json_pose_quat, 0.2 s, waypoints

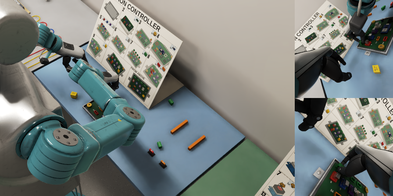R 426 112 837, 0 -4 -100, 100 0 0, 1, tips 16 35 124, 16 57 125, 7 45 62. L 383 258 881, 2 -1 -100, -92 40 -2, 18, tips 15 -23 124, 15 -70 125, 6 -43 74. Base. Camera -57 -648 1917, 42 47 -78, 76 -65 1
{"right": {"position": [0.426, 0.112, 0.837], "rotation": [0.015, 0.707, 0.707, -0.012], "gripper": 0.001, "thumb": [0.016, 0.035, 0.124], "index": [0.016, 0.057, 0.125], "middle": [0.007, 0.045, 0.062]}, "left": {"position": [0.383, 0.258, 0.881], "rotation": [0.004, -0.547, 0.837, -0.009], "gripper": 0.018, "thumb": [0.015, -0.023, 0.124], "index": [0.015, -0.070, 0.125], "middle": [0.006, -0.043, 0.074]}, "base": [0.000, 0.000, 0.000]}

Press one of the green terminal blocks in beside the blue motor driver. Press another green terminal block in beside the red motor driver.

{"right": {"position": [0.426, 0.112, 0.833], "gripper": 0.000, "thumb": [0.017, 0.056, 0.116], "index": [0.020, 0.035, 0.115]}}
